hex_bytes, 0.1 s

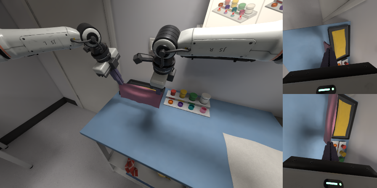R 84 303 381, 8 92 38, 37 -38 85, 2. L -113 302 465, 23 92 32, 37 -39 85, 2. Base. Head 8 40. Camera 478, 0 64 77, 100 0 0

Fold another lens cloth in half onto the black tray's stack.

86A89785D78C805809FFF87A89B83B79380780FF4F800800800800800
